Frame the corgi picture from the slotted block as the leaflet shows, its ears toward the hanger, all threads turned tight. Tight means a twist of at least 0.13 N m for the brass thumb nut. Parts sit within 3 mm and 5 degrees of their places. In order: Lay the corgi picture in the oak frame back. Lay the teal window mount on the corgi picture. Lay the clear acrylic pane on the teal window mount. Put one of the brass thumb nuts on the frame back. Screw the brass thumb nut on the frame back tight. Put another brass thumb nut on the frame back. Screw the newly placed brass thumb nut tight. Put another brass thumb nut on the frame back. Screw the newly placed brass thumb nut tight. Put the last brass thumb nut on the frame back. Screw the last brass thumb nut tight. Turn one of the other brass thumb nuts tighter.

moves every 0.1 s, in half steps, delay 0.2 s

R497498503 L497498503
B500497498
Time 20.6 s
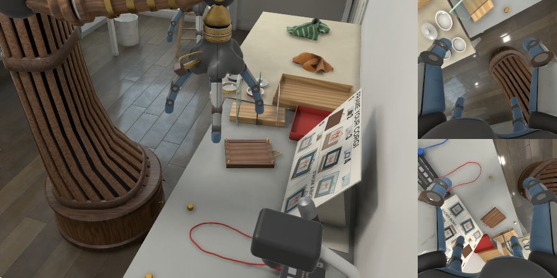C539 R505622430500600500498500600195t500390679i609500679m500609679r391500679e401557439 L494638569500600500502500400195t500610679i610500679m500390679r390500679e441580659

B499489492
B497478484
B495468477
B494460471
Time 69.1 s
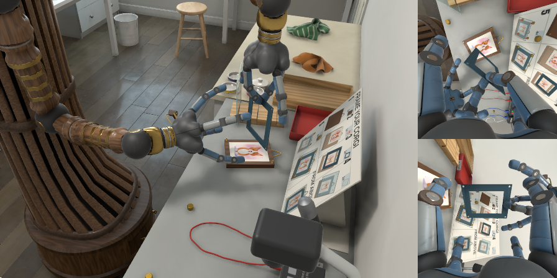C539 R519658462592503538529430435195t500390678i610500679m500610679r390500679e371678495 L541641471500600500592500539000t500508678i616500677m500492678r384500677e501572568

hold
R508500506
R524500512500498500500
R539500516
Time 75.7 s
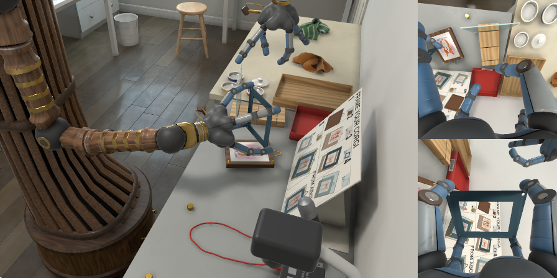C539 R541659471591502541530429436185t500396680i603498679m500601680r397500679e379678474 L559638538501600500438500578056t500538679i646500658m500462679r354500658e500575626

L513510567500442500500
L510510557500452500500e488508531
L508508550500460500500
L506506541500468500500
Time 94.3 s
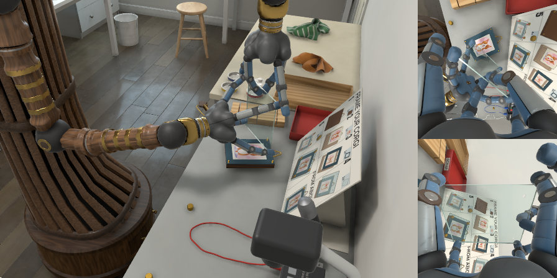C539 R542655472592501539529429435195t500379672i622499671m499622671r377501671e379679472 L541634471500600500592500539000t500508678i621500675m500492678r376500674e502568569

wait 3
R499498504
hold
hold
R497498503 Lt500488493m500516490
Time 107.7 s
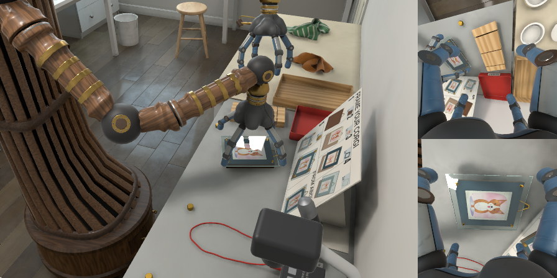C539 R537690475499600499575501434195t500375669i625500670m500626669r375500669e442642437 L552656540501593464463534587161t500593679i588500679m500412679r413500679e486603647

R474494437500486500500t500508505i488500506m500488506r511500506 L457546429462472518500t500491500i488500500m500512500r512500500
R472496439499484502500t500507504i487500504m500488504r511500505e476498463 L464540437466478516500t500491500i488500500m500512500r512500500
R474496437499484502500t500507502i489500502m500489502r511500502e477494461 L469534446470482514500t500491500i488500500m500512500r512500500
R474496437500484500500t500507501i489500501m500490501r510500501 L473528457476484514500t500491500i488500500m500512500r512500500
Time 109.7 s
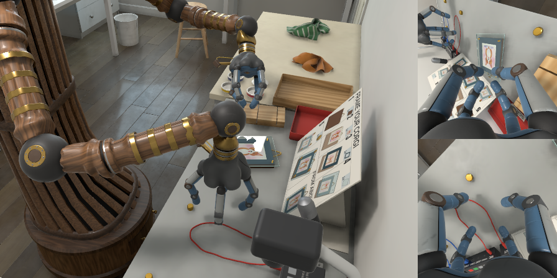C539 R511687410499600500599501487101t500433679i553500679m500553679r446500679e409635398 L537672512501567426429553546031t500527679i524500678m500476678r476500678e467637642

R481496438500484500500t500513500i487500500m500488500r512500500e486478476 Lt500498500i501500500m500499500r499500500
R483496435499484502500t500513500i487500500m500488500r512500500e489474476 Li499500500m500501500r501500500
R488496436500484500500t500513500i488500500m500488500r513500500e494476479 Lt500498499i495500499m500504499r504500499
R492496437500484500500t500513500i494500500m500494500r506500500e497476482 Lt500499500i501500500m500500501r499500500
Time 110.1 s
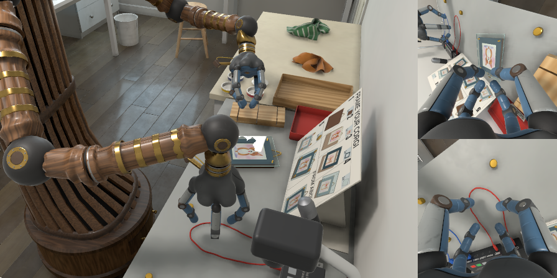C539 R507687396499600500600501499070t500449679i538500679m500539679r460500679e404633393 L537672512501567426429553546026t500524678i522500677m500479677r478500677e467637642

R494496438498484499500t500513499i496500499m500495499r506500499e501476483 Lt500496498i497500498m500504498r503500498
R498496436498484499500t500504499i497500499m500497499r503500499e505474484 Lt500500501i504500502m500496501r497500502
R500496436498486499500t500502498i493500497m500492497r508500497e510472485 Lt500501501i503500502
R502496437498486499500t500502500i499500500m500499500r501500500
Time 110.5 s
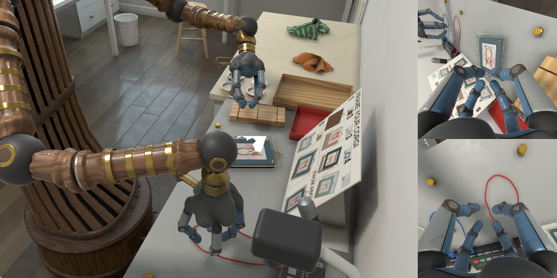C539 R505687380499600500599501513040t500468679i528500679m500528679r472500679e402626388 L537672512501567426429553546022t500522677i520500677m500481677r479500677e467637642

R502496437498484499500t500503501
R502496437500484500500t500503501i503500501
R502494437498484499500t500499500i501500500m499500500r501500500
R502496440498486499500t500503499i495500498m500495498r505500498
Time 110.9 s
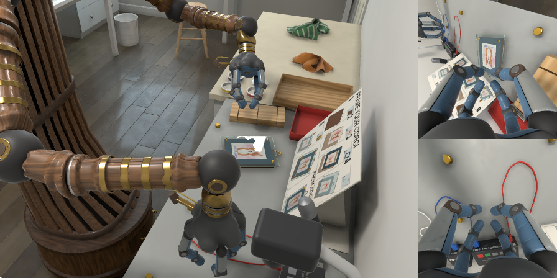C539 R506687365499600500597501525036t500470679i525500678m500526678r474500678e404620385 L537672512501567426429553546028t500524679i523500679m500476678r477500679e467637642

R503498443498488499500t500502500i501500500m500501500r499500500
R502500447498488499500t500502499i498500499m500498499r501500499
R503500451498488499500t500504498i495500498m500495498r505500498
R504502457498490499500t500501501i502500501m500502501r498500501
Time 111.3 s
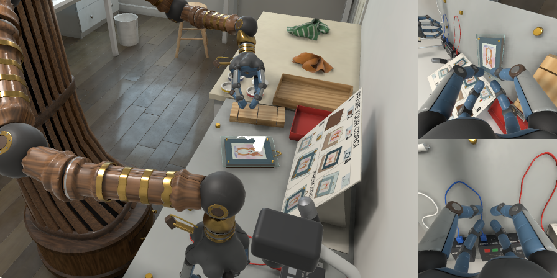C539 R507687353499600501594501534032t500472678i524500678m500524678r476500678e407616384 L537672512501567426429553546028t500524679i523500679m500476678r477500679e467637642

R503506461498492499500
R502508468498494499500
R503510477497496500500
R504512483
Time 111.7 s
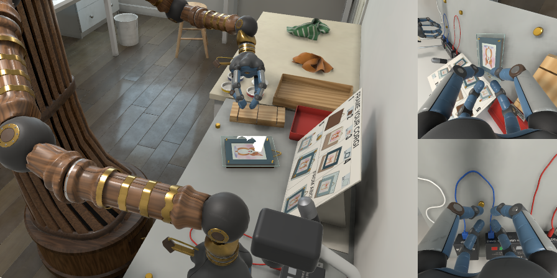C539 R508688342500600501591500542032t500474679i526500678m500525678r474500678e413612384 L537672512501567426429553546028t500524679i523500679m500476678r477500679e467637642

R504514488498498499500
R502512491
hold
hold
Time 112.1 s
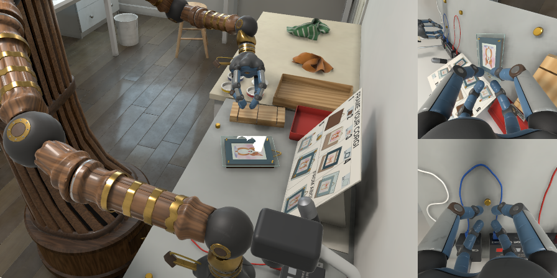C539 R509691338499600501590500543033t500474679i526500679m500526679r474500679e416611386 L537672512501567426429553546028t500524679i523500679m500476678r477500679e467637642

hold
hold
hold
R499498504
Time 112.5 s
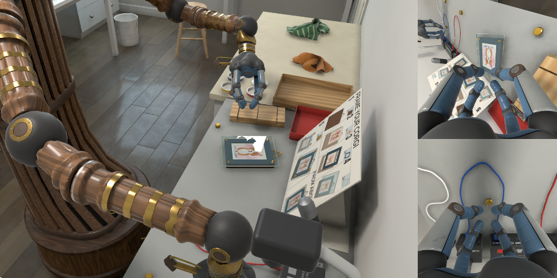C539 R509692338500600500590500544033t500474679i526500679m500526679r474500679e417611386 L537672512501567426429553546028t500524679i523500679m500476678r477500679e467637642

R499496507 L499500504
hold
hold
L497498503
hold
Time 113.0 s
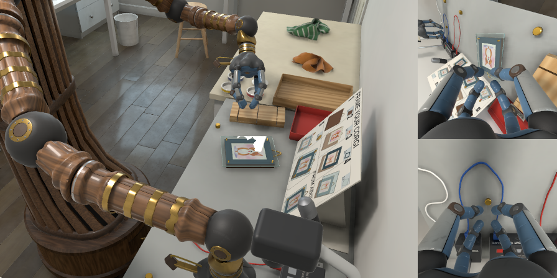C539 R510692338500600500590500544033t500474679i526500679m500526679r474500679e416611386 L537672512501567426429553546028t500524679i523500679m500476678r477500679e467637642

R496498505t500501500
R485506509i499500500m500499500r501500500
R474516513
R471526513
R478528511
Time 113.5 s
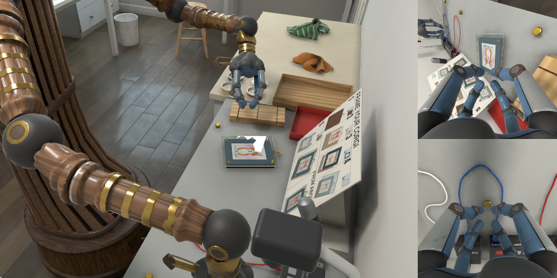C539 R507694339500600500590500544032t500474679i526500679m500526679r474500679e413614385 L538672512501567426429553546028t500524679i523500679m500476678r477500679e467637642

R488530508
R496526505t500503500i498500500m500498500r502500500
R499514504t500506500i495500500m500496500r504500500
R499502502498498499500m500495500r505500500
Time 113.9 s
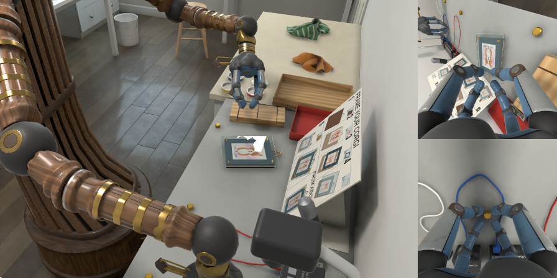C539 R504701341500600500590500544030t500475679i525500679m500525679r475500679e411618386 L537672512501567426429553546028t500524679i523500679m500476678r477500679e467637642

Rt500505500i495500500m500495500r505500500
R497500503500502500500t500505500i495500500m500495500r505500500
Rt500505500i495500500m500495500r505500500
R499500504500498500500t500505500i495500500m500495500r505500500
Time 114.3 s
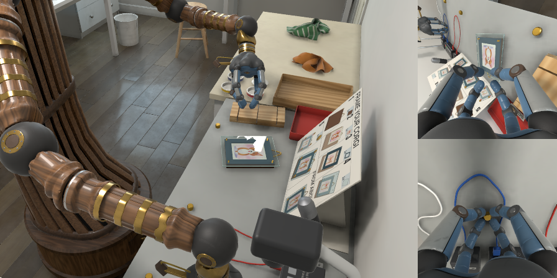C539 R504702340500600500590500544019t500482679i520500679m500520679r480500679e410618386 L537672512501567426429553546028t500524679i523500679m500476678r477500679e467637642

R499500502501498498500t500500499i499500500m500500499r505500500
R499496502501502498500t500503498i497500498m500497498r502500498
R497476503t500506497i492500496m500492496r506500496
R500452510500496500500t500509496i488500493m500487494r510500494
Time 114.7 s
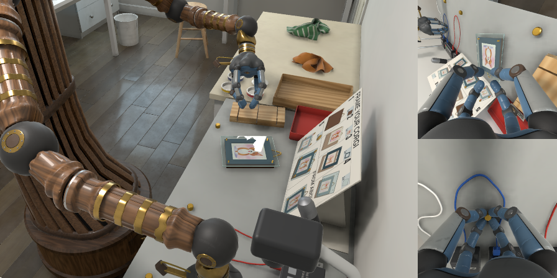C539 R504701340500600500590500544015t500484679i518500680m500519679r484500680e411618387 L537672512501567426429553546028t500524679i523500679m500476678r477500679e467637642

R503442538500476500500t500510495i487500493m500486493r512500494
R508446573500454500500t500509495e485494490
R511464604500434500500m501487493e484502495
R514482622500418500500e492508501
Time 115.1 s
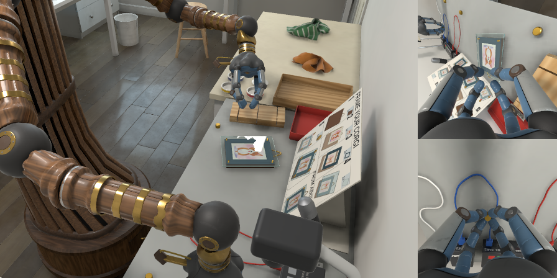C539 R505691348501600500581500559012t500485679i516500679m500517679r484500679e406617384 L537672512501567426429553546028t500524679i523500679m500476678r477500679e467637642

R517492632502412501500e501508506
R515492633502414501500e511504506
R515492633502414501500e518500507
R515490633502412501500e526496509
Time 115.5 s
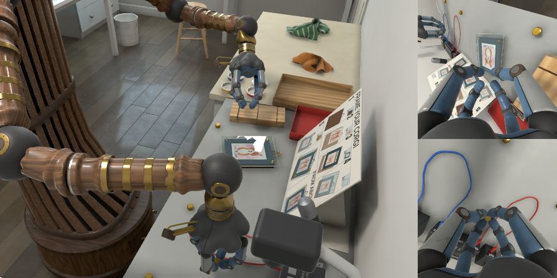C539 R509688375501600499531501595012t500485679i516500679m500517679r484500679e403619384 L538672512501567426429553546028t500524679i523500679m500476678r477500679e467637642

R517490632502412501500e534492509
R517490632502412501500e541488510
R517490632502414501500e548486513
R515490633502414501500e553486517
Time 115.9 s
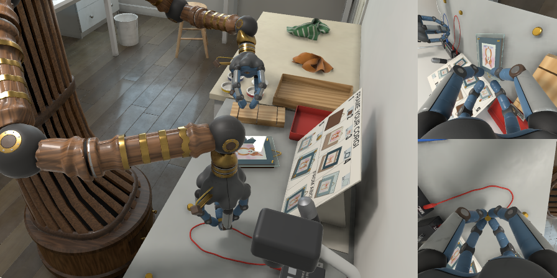C539 R512687404500600499466501594012t500485679i516500679m500517679r484500679e409617385 L537672512501567426429553546028t500524679i523500679m500476678r477500679e467637642

R515492633502414501500e556484520
R516492629502416501500e565480525
R514490622503420500500
R513492614503424500500
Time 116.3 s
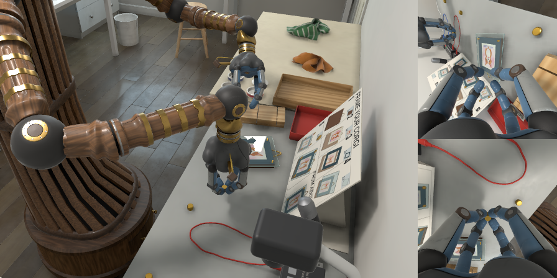C539 R515686429500600499421501561012t500485679i516500679m500517679r484500679e417615388 L537672512501567426429553546028t500524679i523500679m500476678r477500679e467637642

R513492601501432498500
R511492591500442500500
R507494578500450500500
R505496566503458500500
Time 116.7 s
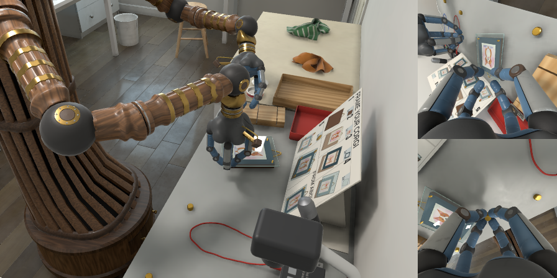C539 R518684455500600499400500505012t500485679i516500679m500517679r484500679e432610396 L538672512501567426429553546028t500524679i523500679m500476678r477500679e467637642

R504502549503468500500e532488521
R503506534501478498500e523492516
R500504518501488498500e511502512
R498500506
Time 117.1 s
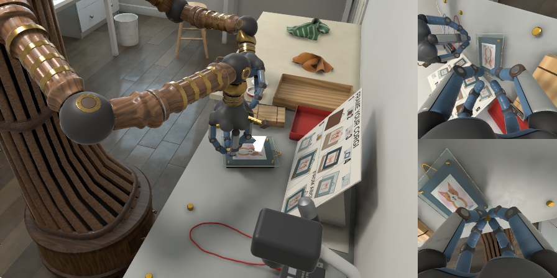C539 R520685466500600500402500480012t500485679i516500679m500517679r484500679e439608400 L538672513501567426429553546028t500524679i523500679m500476678r477500679e467637642

hold
hold
hold
hold
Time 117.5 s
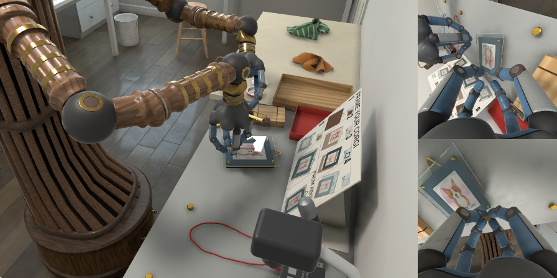C539 R520685467500600500403500478012t500485679i516500679m500517679r484500679e439608400 L537672513501567426429553546028t500524679i523500679m500476678r477500679e467637642

hold
R498500499
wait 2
R497498500
hold
R497504500500492500500 L498504493
R497516500500478500500 L498516477
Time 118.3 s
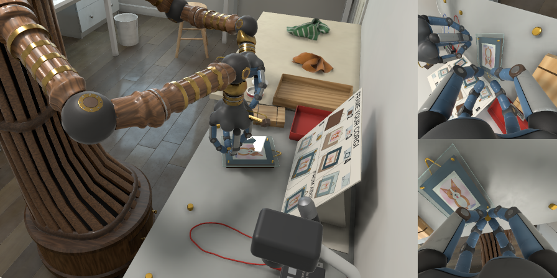C539 R520685467500600500402500478012t500485679i516500679m500517679r484500679e439608400 L538672513501567426429553546028t500524679i523500679m500476678r477500679e467637642

R499524502500470500500 L497528459e518502468
R499526502500468500500 L499536448
R497524500500474500500 L500540443
R497524500500484500500 L497540443
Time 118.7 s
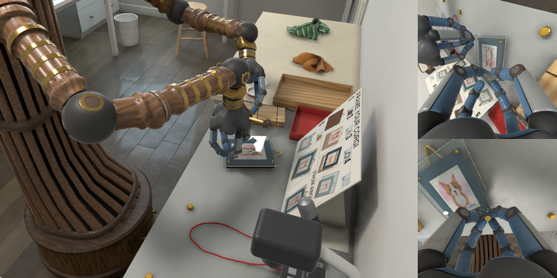C539 R520690467500600500409500459012t500485679i516500679m500517679r484500679e439609401 L538678505501567426429552547028t500524679i523500679m500476678r477500679e470638637

R497520500 L497538453
R497516500 L498538470
R497510500500522497500 L499538486
R499506502498560499500 L498532493e500506487
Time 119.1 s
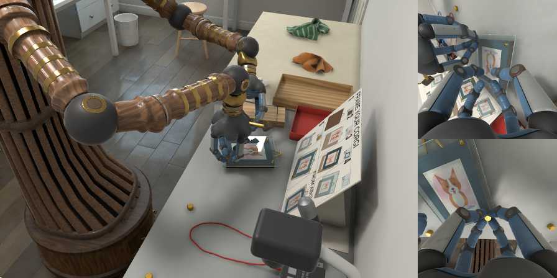C539 R520694467500600500412500453012t500485679i516500679m500517679r484500679e439610401 L538686495501567426429552547028t500524679i523500679m500476678r477500679e471640629

R500506500500590500500 L498524499
R500506500500602500500e492538516
R498506499500604500500
R497502500500602500500
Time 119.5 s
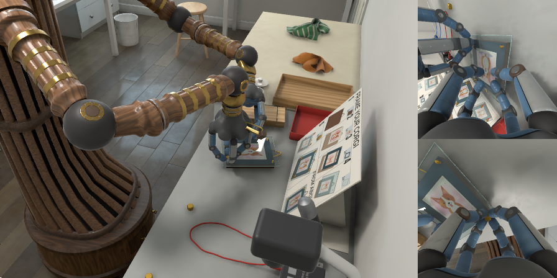C539 R520695467500600500400500509012t500485679i516500679m500517679r484501679e437617403 L538693494501567426429553546028t500524679i523500679m500476678r477500679e470642627

R496500499500602500500i489501494m499487493r512499493
R496500499500604500500
R497500500500604500500e491538524
R497500500500604500500
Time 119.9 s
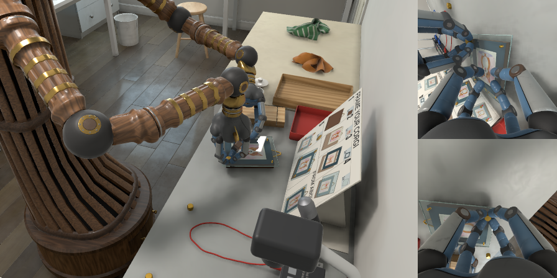C539 R520695466501600500435500576012t500485679i516500679m500517679r484500678e433626407 L538693494501567426429553546028t500524679i523500679m500476678r477500679e470642627

R497500500500604500500
R497500500500604500500
R497500500499602502500
R497500500499604502500e494534536
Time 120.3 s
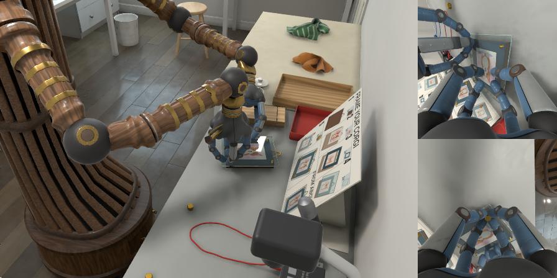C539 R520695466501600501507499600012t500485679i517500679m500517679r484500678e430636413 L538692494501567426429553546028t500524679i523500679m500476678r477500679e470642627

R497500500500606500500
R496500502500608500500
R496498502500608500500e494538542
R496498502500608500500
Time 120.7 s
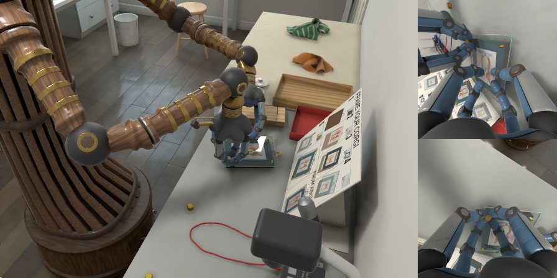C539 R519695466500600501576499565012t500485679i517500679m500517679r485500678e427644421 L538693494501567426429553546028t500524679i523500679m500476678r477500679e470642627

R497498500500608500500
R499498502499608502500e497526544
R499498502497606500500
R499498502498606499500
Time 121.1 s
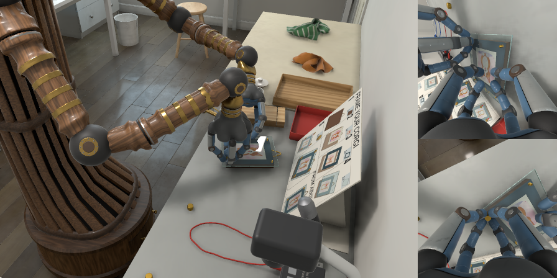C539 R519695466500600501599500488012t500485679i517500679m500517679r485500678e425652430 L538692494501567426429553546028t500524679i523500679m500476678r477500679e470642627

R497498503500608500500e497522542
R497498503500608500500
R499498502498606499500
R499498502498606499500e501514537
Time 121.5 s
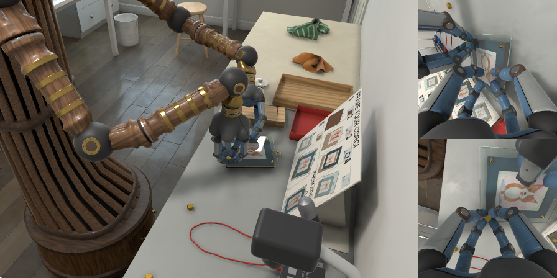C539 R519695467500600501559501420012t500485679i517500679m500517679r485500678e423657440 L538693494501567426429553546028t500524679i523500679m500476678r477500679e470642627

R499498502500606500500
R499498502500602500500t501508496i488501494m499486493r511499494e505504522
R499498502500596500500e505500507
R498498499498572499500e506498499
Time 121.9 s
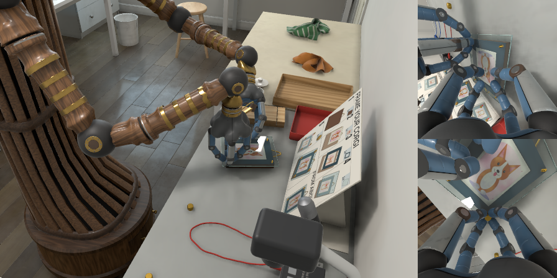C539 R519695467500600501484501401012t500485679i517500679m500517679r484500678e423660447 L538692494501567426429553546028t500524679i523500679m500476678r477500679e470642627

R498498499498534499500
hold
R497498500500500500500
hold
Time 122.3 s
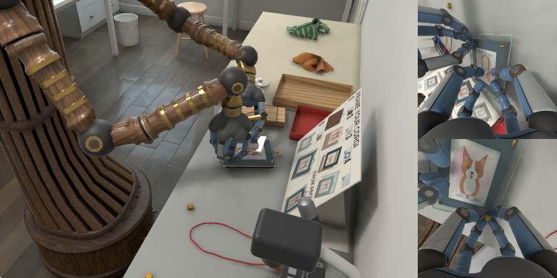C539 R519695467500600500453500412012t500485679i517500679m500517679r484500678e423661447 L538693494501567426429553546028t500524679i523500679m500476678r477500679e470642627

hold
hold
hold
L497498497
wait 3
L497502500
L497506500
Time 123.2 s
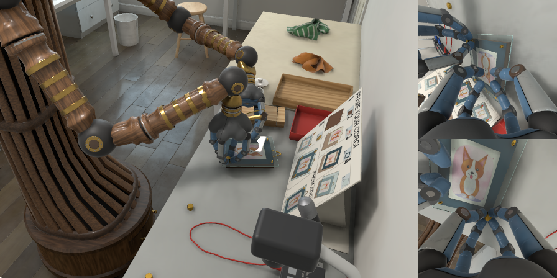C539 R519695467500600500453500412012t500485679i517500679m500517679r484500678e423661447 L538693493501567426429553546028t500524679i523500679m500476678r477500679e470642627

L497510500
L497512500
L497516500
L498516499r497502501
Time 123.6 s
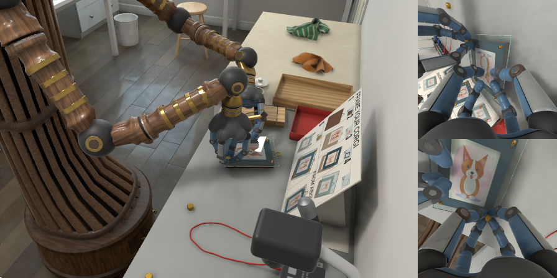C539 R519695467500600500453500412012t500485679i517500679m500517679r484500678e423661447 L538694494501567426429553546025t500521677i523500679m500476678r478498678e470643626

R500498500 L498516499t500506503
Lt500508504r494504502
Lt500509505r493505503
Rt501509495m501487493 Lt500511505r492506503
Lt500512506r491506504
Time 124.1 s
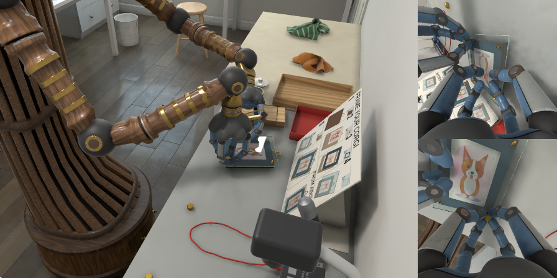C539 R519695467500600500453500412012t500485679i517500679m500517679r484500678e423660447 L538695494501567426429553546022t500518676i523500679m500476678r481497677e469643626

Rt500505497i494500497m500493496r505500497 L498514499t500513506r490507504
R498498499500498500500t500499500i499500500m499500500r500499500 L498518499t500514507r489507505
R498498499500492500500i501500500m500501500r499500500 L497520497t500515507r488507505
R498500499500482500500t500499500i502500500m500501500r499500500 Lt500516507r487508505
R498500499500460500500t500498499i502500499m500502499r498500499 Lt500517508
R498500499500426500500t500497500i502500500m500503500r497500500e506486471 Lt500518508r486508505
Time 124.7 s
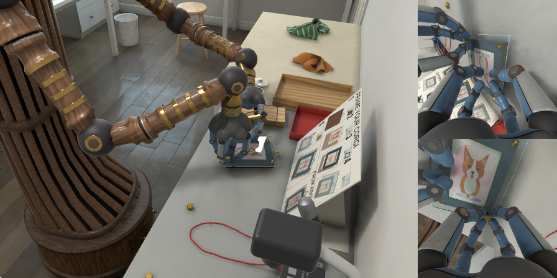C539 R519695467501600500457500410016t500483680i518500680m500519680r483499679e423660447 L538695494501567425429553546023t500518676i523500679m500476678r481498677e469643626

R500498497500404500500t500494500i505500500m500505500r495500501 Lt500519508r485509506
R498498496500398500500t500496500i503500500r496500501 Lt500520508r484509506
R498498499502398501500m500501500e507478459 L496522499t500521508r483509506
R499500502502398501500 Lt500522509
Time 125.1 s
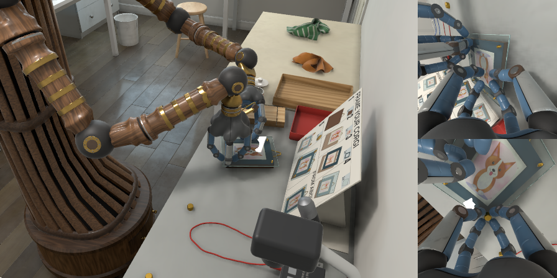C539 R519695467501600500514499401024t500478679i522500679m500522679r479499679e424657440 L538694494501566425429553546023t500519677i523500679m500476678r480499677e469643626

R501500498500398500500 L496522499t500522509r482509507
R500498500500398500500e511472455 L496520499t500523509r481509507
R498498499502398501500 Lt500523509r481508507
R500498497502398501500 Lt500523508r480508507
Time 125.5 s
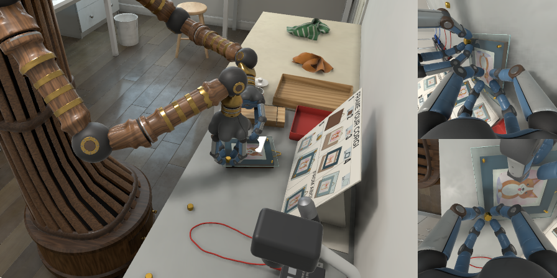C539 R519695467501600500579499439026t500477679i523500679m500523679r478499679e425652431 L538694494502566425429553546024t500520677i523500679m500476678r480500677e469643626

R500498500500398500500e513464459 L494522498t500523508
R500498500500398500500 L494520498t500523508r479507507
R498498499502398501500 Lt500523508r478507507
R498498499502398501500e516460461 Lr478506507
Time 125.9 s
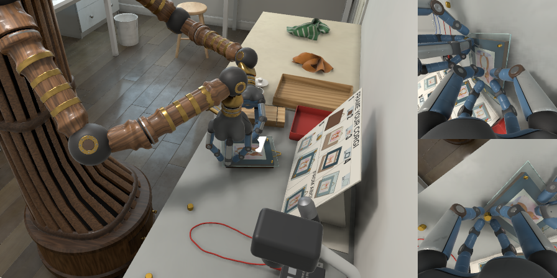C539 R519695467501600499599499512026t500477679i523500679m500523679r478499679e427645422 L538694494502566425429554546026t500522678i523500679m500476678r479501678e470643626

R500498500500398500500
R500498500500398500500 L493520499r478506507
R499498502502398501500e515456469 Lr478505507
R500498500502398501500 Lt500521507
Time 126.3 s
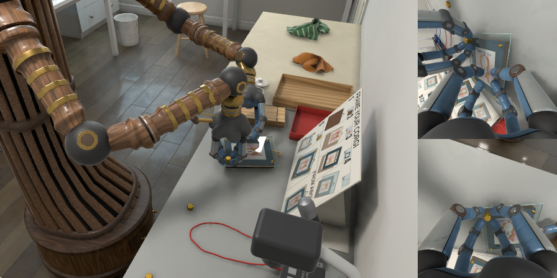C539 R519695467500600499562500579026t500477679i523500679m500523679r478499679e430637414 L538694494502566425429554546027t500523678i523500679m500476678r478501678e470643626

R500498500500398500500 Lr478505507
R499500502500398500500e515456476
R498498499502398501500 Lr478504507
R498498499502398501500 Lt500519506
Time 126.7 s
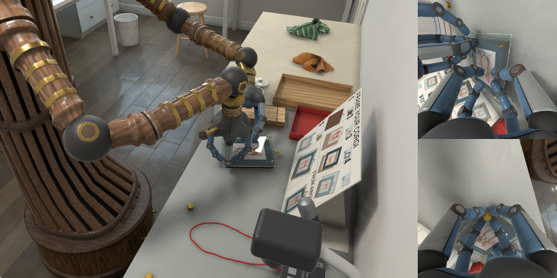C539 R519695467500600499489501599026t500477679i523500679m500523679r478499679e433627408 L538693494502566425429554546028t500524679i523500679m500476678r477501678e469643626

R500500500501400498500
R500500500501402498500e515460484 L496520499t500518506r479505507
R500498500500402500500 Lt500517506
R500498500500402500500 Lr480505507
